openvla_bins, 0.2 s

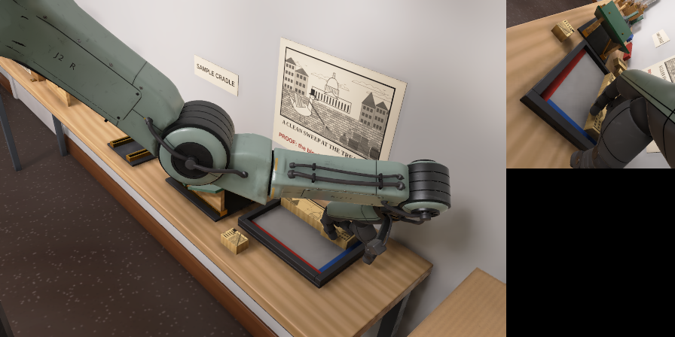R 191 151 890, 14 72 68, -67 -44 60, 44, tips 19 13 148, 19 99 150, 8 53 89, -13 48 79. Base. Camera 646, 5 -84 -55

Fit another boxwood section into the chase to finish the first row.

131 127 131 128 128 128 96 128 128 128 128 128 128 128 128 128 128 128 128 128 128 128
